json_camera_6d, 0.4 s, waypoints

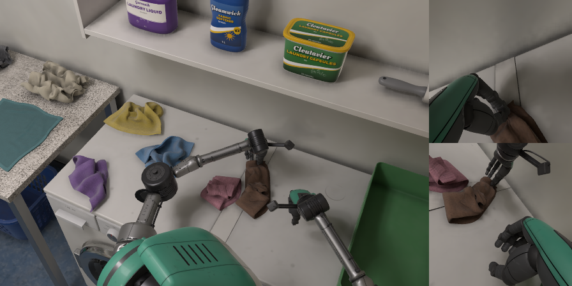R 242 222 1344, 0 68 73, 3 -73 68, 26, tips 15 26 124, 21 67 125, 4 67 125, -12 68 121, -28 70 109. L 162 64 1585, 0 72 69, -9 69 -72, 0, tips 14 -41 123, 21 -45 124, 8 -50 126, -12 -47 122, -28 -49 110. Base. Camera 2066, 0 -69 -72
{"right": {"position": [0.242, 0.222, 1.344], "rotation": [-1.000, -0.024, 0.018, 0.030, -0.729, 0.684], "gripper": 0.026, "thumb": [0.015, 0.026, 0.124], "index": [0.021, 0.067, 0.125], "middle": [0.004, 0.067, 0.125], "ring": [-0.012, 0.068, 0.121], "little": [-0.028, 0.070, 0.109]}, "left": {"position": [0.162, 0.064, 1.585], "rotation": [0.996, 0.059, -0.068, -0.090, 0.692, -0.716], "gripper": 0.000, "thumb": [0.014, -0.041, 0.123], "index": [0.021, -0.045, 0.124], "middle": [0.008, -0.050, 0.126], "ring": [-0.012, -0.047, 0.122], "little": [-0.028, -0.049, 0.110]}, "base": [0.000, 0.000, 0.000]}

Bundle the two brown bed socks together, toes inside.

{"right": {"position": [0.258, 0.243, 1.310], "rotation": [-0.996, -0.065, 0.057, 0.086, -0.724, 0.684], "gripper": 0.026, "thumb": [0.015, 0.026, 0.124], "index": [0.021, 0.068, 0.125], "middle": [0.004, 0.067, 0.125], "ring": [-0.012, 0.067, 0.121], "little": [-0.027, 0.070, 0.110]}, "left": {"position": [0.158, 0.065, 1.497], "rotation": [0.983, 0.125, -0.134, -0.183, 0.712, -0.678], "gripper": 0.001, "thumb": [0.020, -0.075, 0.104], "index": [0.018, -0.028, 0.114], "middle": [0.005, -0.039, 0.119], "ring": [-0.012, -0.047, 0.122], "little": [-0.028, -0.049, 0.110]}, "base": [0.000, 0.000, 0.000]}
